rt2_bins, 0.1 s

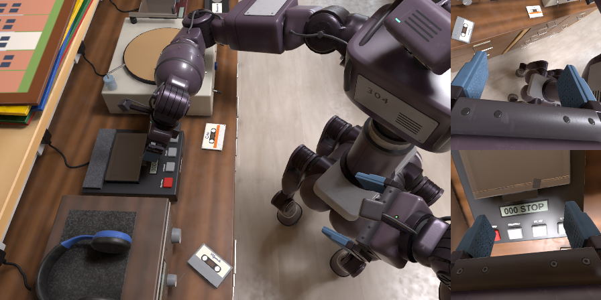R 632 -407 129, 31 -28 -91, -70 -71 -2, 94. L 553 90 380, -5 -81 -58, -94 -17 31, 94. Camera 853 118 892, -38 -41 -83, -73 68 0

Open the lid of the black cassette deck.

0 129 128 127 127 128 128 0 128 128 128 128 128 128 0
